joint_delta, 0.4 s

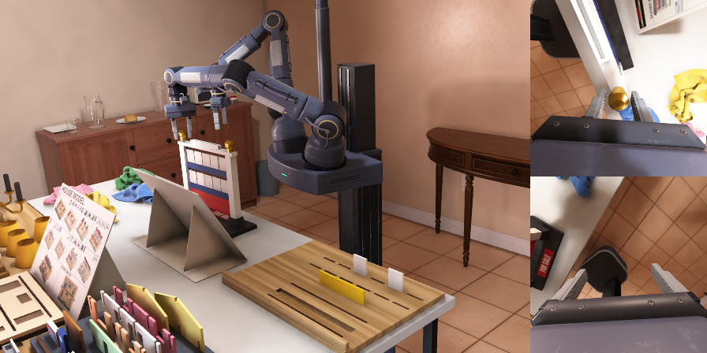R joints 3 -6 -30 120 -24 56 10, 269 -412 297, 0 0 -100, -52 -85 0, 110. L joints -32 70 37 47 133 -89 147, 485 -189 317, 0 0 -100, 100 -7 0, 42. Torso joints 587. Base. Camera 865 1778 737, -32 -90 -29, -93 35 -7

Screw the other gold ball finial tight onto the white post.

L494498482495517502638490 B500500500
